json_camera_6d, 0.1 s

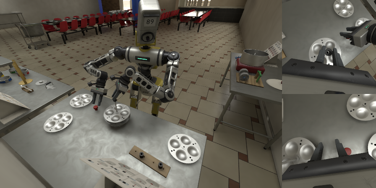R -326 68 943, -24 97 8, -90 -25 35, 40. L -179 20 853, -55 75 37, -26 -57 78, 23. Base. Camera 740, -1 -80 -60
{"right": {"position": [-0.326, 0.068, 0.943], "rotation": [-0.363, -0.012, -0.932, -0.901, -0.251, 0.354], "gripper": 0.040}, "left": {"position": [-0.179, 0.020, 0.853], "rotation": [-0.792, -0.334, -0.511, -0.259, -0.573, 0.777], "gripper": 0.023}, "base": [0.000, 0.000, 0.000]}

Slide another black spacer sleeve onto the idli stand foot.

{"right": {"position": [-0.326, 0.068, 0.943], "rotation": [-0.363, -0.012, -0.932, -0.901, -0.251, 0.354], "gripper": 0.040}, "left": {"position": [-0.179, 0.040, 0.868], "rotation": [-0.792, -0.334, -0.511, -0.259, -0.574, 0.777], "gripper": 0.000}, "base": [0.000, 0.000, 0.000]}
